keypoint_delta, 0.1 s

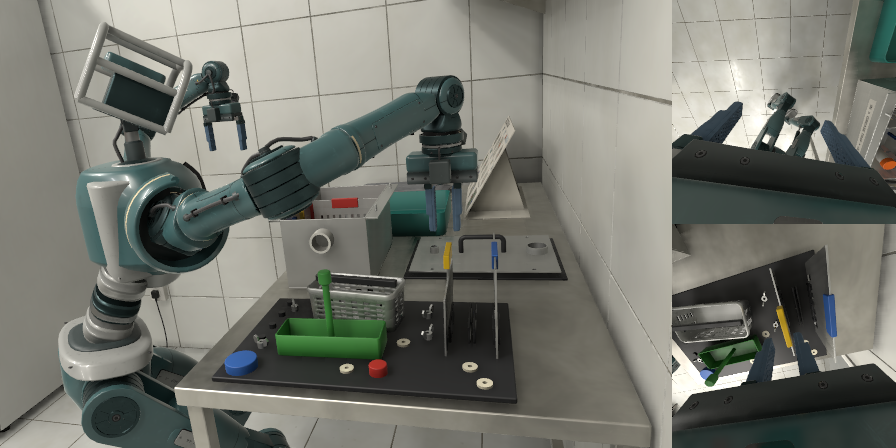R 158 255 834, 0 100 0, 95 0 -30, 28. L -335 162 1507, 0 100 0, 86 0 -52, 110. Base. Camera 464, -3 27 96, 99 10 0

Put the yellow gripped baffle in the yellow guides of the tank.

R501509501500500499500500501 L500500500 B500500500
